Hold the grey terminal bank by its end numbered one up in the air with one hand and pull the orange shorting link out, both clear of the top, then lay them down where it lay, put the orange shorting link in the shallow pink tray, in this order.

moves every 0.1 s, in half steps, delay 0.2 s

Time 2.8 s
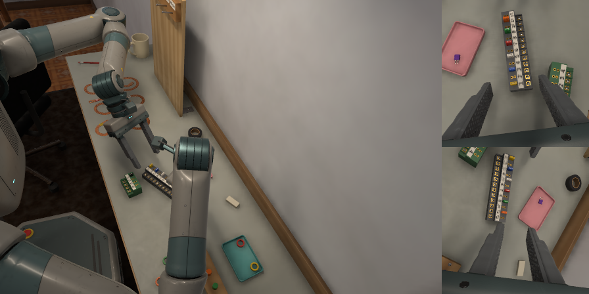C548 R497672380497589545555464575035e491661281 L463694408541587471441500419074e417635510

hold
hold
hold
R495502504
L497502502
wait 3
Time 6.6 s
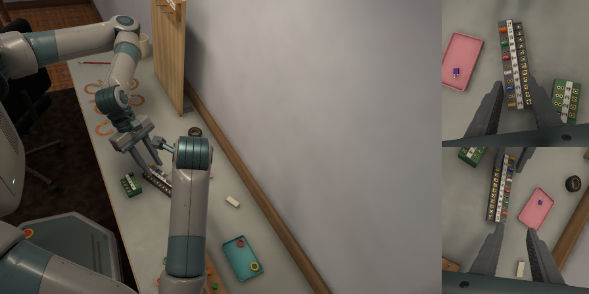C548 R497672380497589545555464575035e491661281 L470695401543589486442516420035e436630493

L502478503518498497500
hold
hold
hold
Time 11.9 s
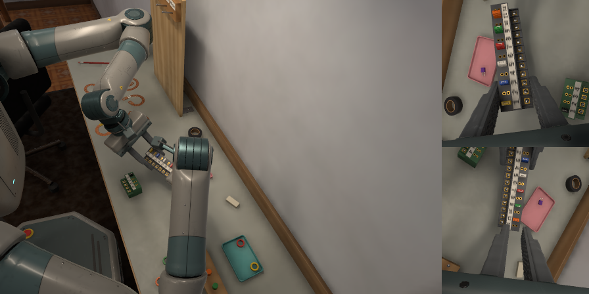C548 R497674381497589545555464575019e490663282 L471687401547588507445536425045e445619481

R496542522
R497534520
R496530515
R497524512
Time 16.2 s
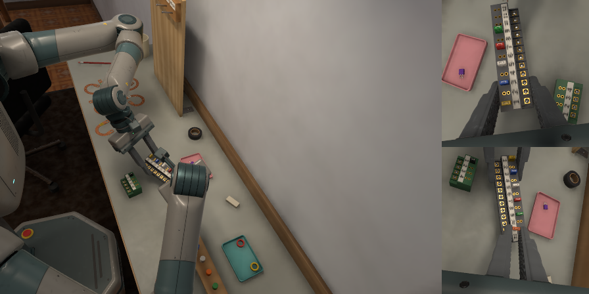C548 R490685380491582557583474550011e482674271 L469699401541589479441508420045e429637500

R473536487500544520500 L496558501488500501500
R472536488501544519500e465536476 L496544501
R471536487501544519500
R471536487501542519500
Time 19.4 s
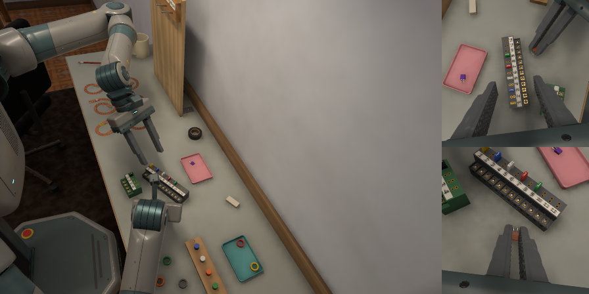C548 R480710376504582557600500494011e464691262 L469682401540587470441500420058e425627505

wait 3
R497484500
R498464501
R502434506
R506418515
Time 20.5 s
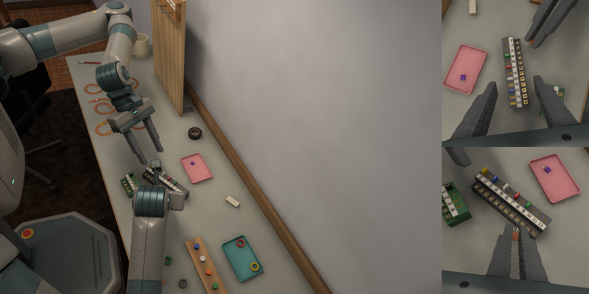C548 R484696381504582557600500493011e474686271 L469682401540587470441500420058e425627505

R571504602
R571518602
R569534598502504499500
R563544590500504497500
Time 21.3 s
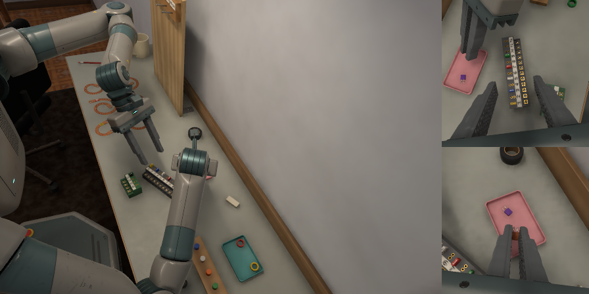C548 R505701410505582557600501491011e482686299 L469682401540587470441500420058e425627504

hold
hold
hold
R498514501
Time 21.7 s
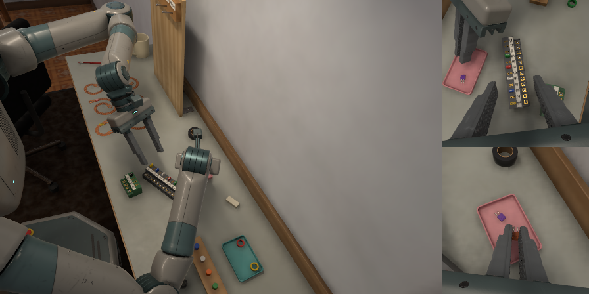C548 R506703412506582557599500490011e482686300 L469682401540587470441500420058e425627504

R500526500
R500536500
R497536500
R497526500
hold
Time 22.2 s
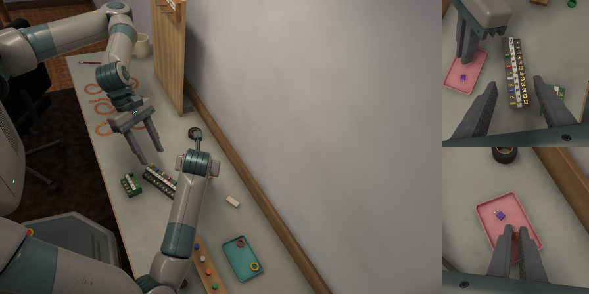C548 R506707412506582557599500490011e480688299 L469682401540587470441500420058e425627504

R498506501
R498502501500498500514
hold
hold
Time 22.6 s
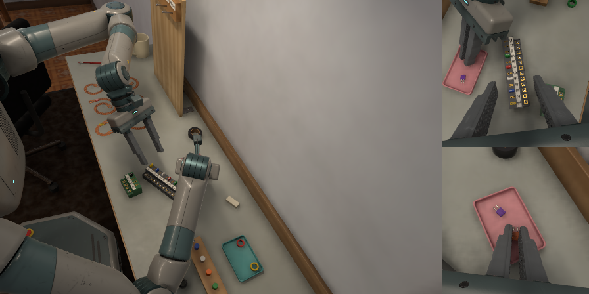C548 R506709412506582557600500490018e480689299 L469682401540587470441500420058e425627504

hold
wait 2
R497484500
R496464495
R497436485
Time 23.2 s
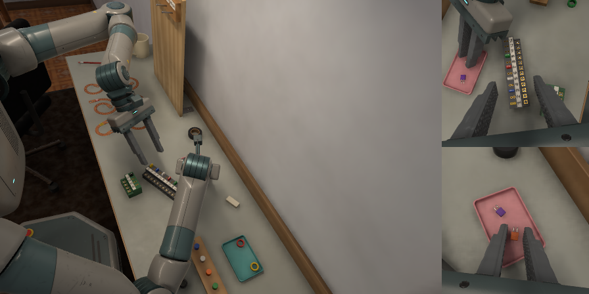C548 R506709411505582557600500491025e480689299 L469682401540587470441500420058e425627504

R496414474500500500540e525462497
R495400462499500498540
R493396456500500500540
R491412460498500501513
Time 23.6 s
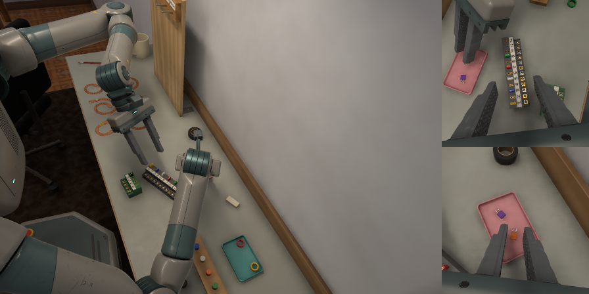C548 R506698409505582558600500490042e483683298 L469682401540587470441500420058e425627504

R494432467
R494460482
hold
hold
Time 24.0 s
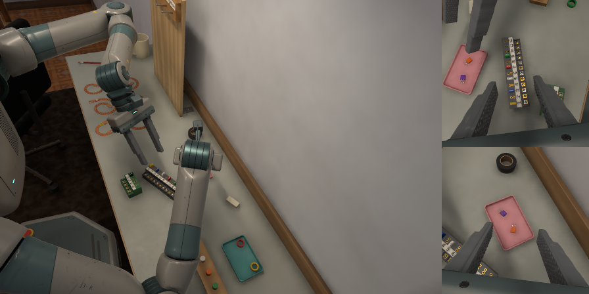C548 R505684402505582557600500490070e487677295 L469682401540587470441500420058e425627505

hold
hold
hold
hold
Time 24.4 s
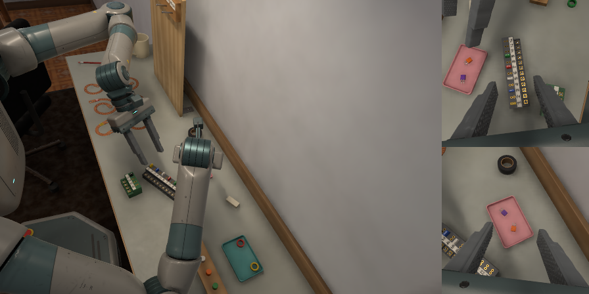C548 R505683401505582557600501490070e487676295 L469682401540587470441500420058e425627505

hold
hold
hold
hold
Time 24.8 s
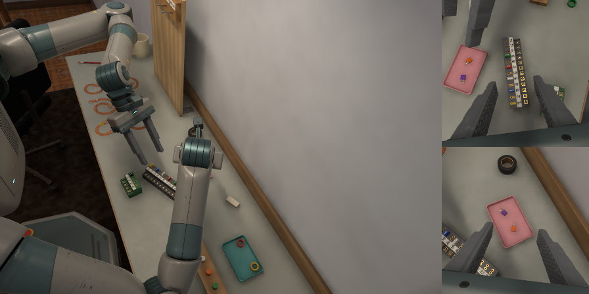C548 R505683401505582557600501490070e487676295 L469682401540587470441500420058e425627505

hold
hold
hold
hold
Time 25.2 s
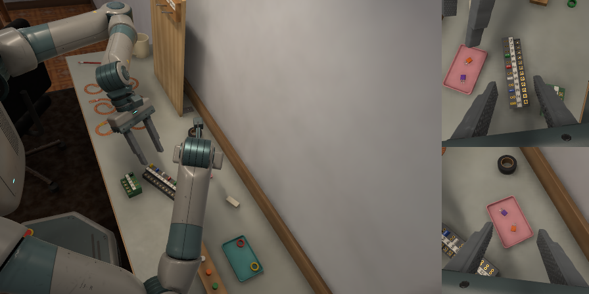C548 R505683402505582557600501490070e487676295 L469682401540587470441500420058e425627505

done
